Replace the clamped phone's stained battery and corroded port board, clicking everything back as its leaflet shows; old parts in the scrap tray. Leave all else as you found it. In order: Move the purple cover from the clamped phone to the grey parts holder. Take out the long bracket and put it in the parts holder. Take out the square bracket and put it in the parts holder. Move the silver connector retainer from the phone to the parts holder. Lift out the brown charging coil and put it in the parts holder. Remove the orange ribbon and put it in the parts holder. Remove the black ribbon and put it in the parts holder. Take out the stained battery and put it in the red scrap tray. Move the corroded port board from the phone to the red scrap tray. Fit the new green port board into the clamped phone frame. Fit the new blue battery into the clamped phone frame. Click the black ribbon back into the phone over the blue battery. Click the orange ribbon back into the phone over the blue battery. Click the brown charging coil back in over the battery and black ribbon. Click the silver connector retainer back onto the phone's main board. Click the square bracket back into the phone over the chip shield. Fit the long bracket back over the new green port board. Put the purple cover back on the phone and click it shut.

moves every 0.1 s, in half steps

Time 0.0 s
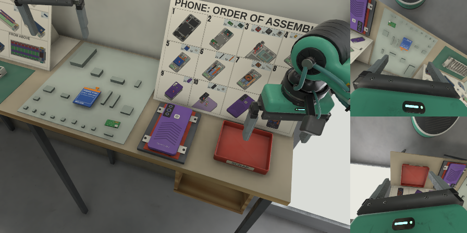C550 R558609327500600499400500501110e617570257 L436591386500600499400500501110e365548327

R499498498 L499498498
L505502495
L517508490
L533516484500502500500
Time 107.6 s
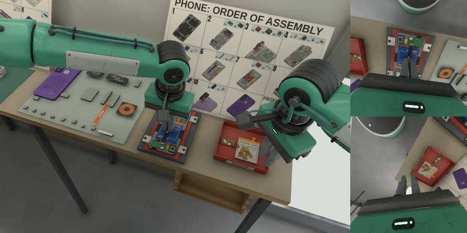C550 R557623322500600500462500593013e619582255 L502640356500600499405500531004e413564337

L451476512e458484502
L430484521e441484503
L417492526
L409498526
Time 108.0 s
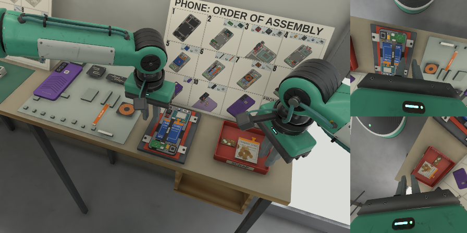C550 R557623322500600500462500593013e619581255 L489636361500600499405500531019e400561338

L406504527
L406508527e424502497
L406514527e427502494
L411516526
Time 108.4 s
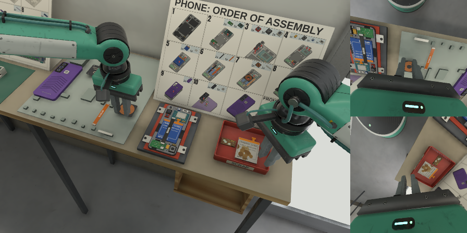C550 R557623322500600500462500593013e619582255 L468638367500600499405500531019e383561337

L422520523
L437520519
L458518512
L473516508
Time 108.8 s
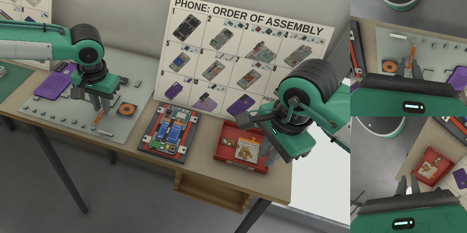C550 R557623322500600500462500593013e619582255 L455643372500600499405500531019e372564336

L487510503
L494504498
hold
L499500498
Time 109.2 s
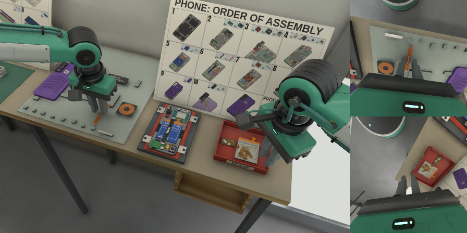C550 R557623322500600500462500593013e619582255 L453645372500600499405500531019e371565336

hold
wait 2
L498504499
L500512500
L500514500e508502502
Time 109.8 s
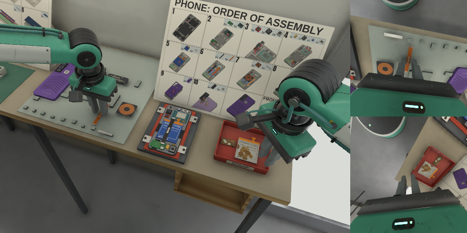C550 R557623322500600500462500593013e619582255 L453646372500600499405500531019e371566336

L500508500e506500502
L499504498
hold
L498500499
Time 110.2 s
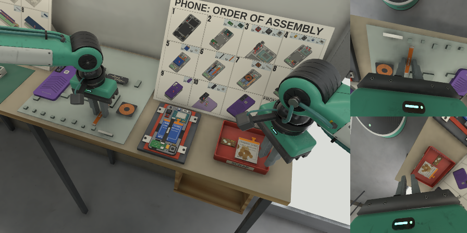C550 R557623322500600500462500593013e619582255 L453648372500600499405500531019e372566336

L498500499500500500481
hold
hold
hold
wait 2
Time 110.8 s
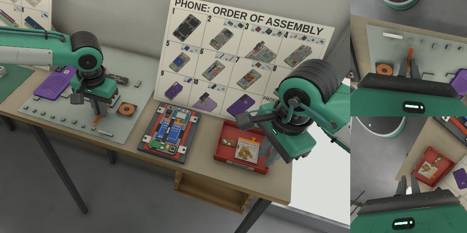C550 R557623322500600500462500593013e619582255 L453648372500600499405500531010e372566336

L499494498
L501486498
L507476496
L519470490
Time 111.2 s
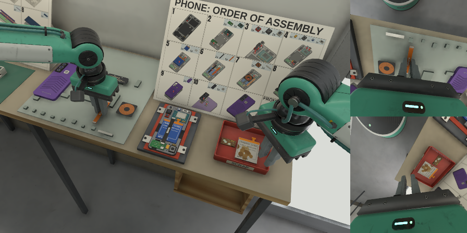C550 R557623322500600500462501593013e619582255 L455644372500600499405500531010e372565336

L539468483
L559472478500498500500
L572478475e563486506
L582480472e571484504
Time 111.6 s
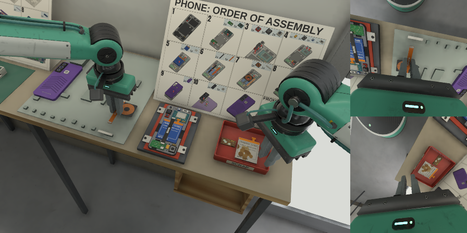C550 R557623322500600500462501593013e619582255 L469639368499600499405500530010e382562337

L584482470
L584486470
L582492470
L584496470501498498500e577506499
